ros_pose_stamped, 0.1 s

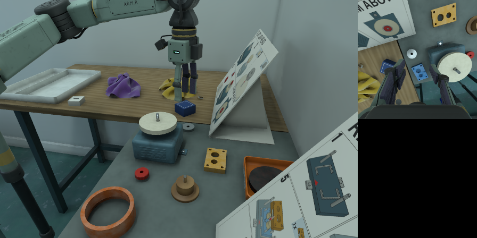R 605 335 942, 0 -1 -100, -29 -96 1, 58. Base. Camera 709 -243 1185, -18 85 -50, 98 20 -1
pose: {position: {x: 0.6053, y: 0.3345, z: 0.9415}, orientation: {x: 0.989, y: -0.146, z: -0.002, w: 0.004}}
gripper: {position: 0.0582}
base: {forward: 0.0000, left: 0.0000, turn_left: 0.000}

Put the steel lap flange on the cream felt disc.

pose: {position: {x: 0.6148, y: 0.3535, z: 0.8958}, orientation: {x: 0.998, y: -0.064, z: 0.001, w: 0.001}}
gripper: {position: 0.0561}
